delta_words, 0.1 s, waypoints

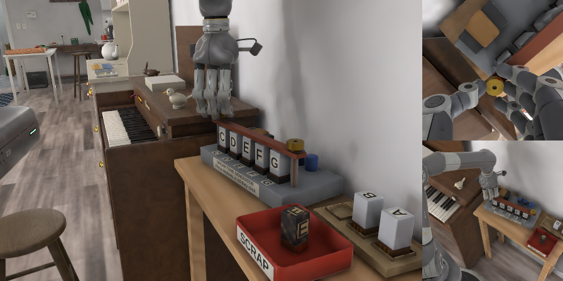R 11 197 832, 0 100 0, -33 0 -94, 23, tips 0 -21 175, 30 14 177, 0 25 179, -30 13 176. Camera 1130, -1 32 95, 100 4 0

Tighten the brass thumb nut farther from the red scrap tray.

R right 2 down 1 near 1 cw 36 close 14t500508497i500500500m500488496r500500500
